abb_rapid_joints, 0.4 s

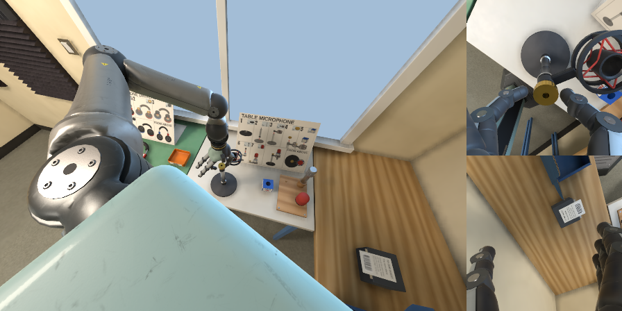R joints -3 130 -6 105 -68 35 21, 407 -535 473, 0 0 -100, 0 100 0, 126, tips 0 -75 145, 23 74 147, 0 74 147, -23 74 147. L joints 96 67 -119 128 -70 -11 -63, 367 318 210, -1 0 -100, 86 -52 -1, 41, tips 0 30 145, 23 -103 129, 0 -29 147, -23 -102 129. Torso joints 884. Base. Head 38 55. Camera 110 45 820, 45 36 -82, 62 -78 0
T_ROB_R: MoveAbsJ [-3.3,129.7,-6.2,104.8,-68.4,35.5,20.8], vmax, fine, tool0;
T_ROB_R: g_MoveTo 126.1;
T_ROB_R: Set_thumb [0.0,-75.3,145.1];
T_ROB_R: Set_index [23.0,73.6,146.7];
T_ROB_R: Set_middle [0.0,73.6,146.7];
T_ROB_R: Set_ring [-23.0,73.6,146.7];
T_ROB_L: MoveAbsJ [96.4,67.0,-119.2,127.7,-69.8,-11.4,-63.1], vmax, fine, tool0;
T_ROB_L: g_MoveTo 41.1;
T_ROB_L: Set_thumb [0.0,30.0,144.9];
T_ROB_L: Set_index [23.0,-102.6,129.0];
T_ROB_L: Set_middle [0.0,-28.8,146.6];
T_ROB_L: Set_ring [-23.0,-102.1,129.4];
Set_torso [883.9];
Set_base [0.0,0.0,0.0];
Set_head [38.3,54.9];

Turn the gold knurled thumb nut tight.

T_ROB_R: MoveAbsJ [-3.3,129.8,-6.1,104.8,-68.5,35.6,20.7], vmax, fine, tool0;
T_ROB_L: MoveAbsJ [94.7,67.2,-116.8,127.4,-70.9,-11.2,-12.3], vmax, fine, tool0;
T_ROB_L: Set_thumb [0.0,29.6,144.8];
T_ROB_L: Set_index [23.0,-102.0,129.6];
T_ROB_L: Set_middle [0.0,-28.6,146.6];
T_ROB_L: Set_ring [-23.0,-101.5,129.9];
Set_base [-0.1,0.1,0.0];
Set_head [38.1,54.9];
